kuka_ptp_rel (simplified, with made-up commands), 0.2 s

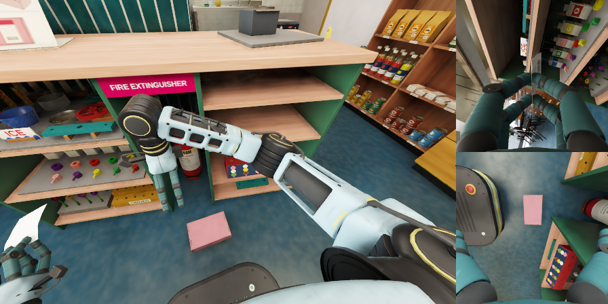R joints 74 3 -63 87 71 -114 76, 433 44 589, 0 0 -100, 100 0 0, 112, tips 19 -93 114, 19 92 115, -19 94 113, -19 -93 114. L joints -20 94 -47 127 -68 -90 153, 395 423 538, 95 27 17, 22 -15 -96, 0, tips 19 5 131, 19 -6 130, -19 -5 130, -19 7 130. Torso joints 271. Base. Head -20 45. Camera 128 -26 973, 66 -24 -71, -34 -94 0

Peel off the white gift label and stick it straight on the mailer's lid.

R: PTP_REL {A1 -0.08, A2 0.13, A3 -0.37, A4 0.08, A5 0.03, A6 0.37, A7 0.06}
L: PTP_REL {A1 2.30, A2 -0.93, A3 -2.26, A4 -0.59, A5 -0.54, A6 0.40, A7 -0.20}
SET_torso({t1 -19.1})
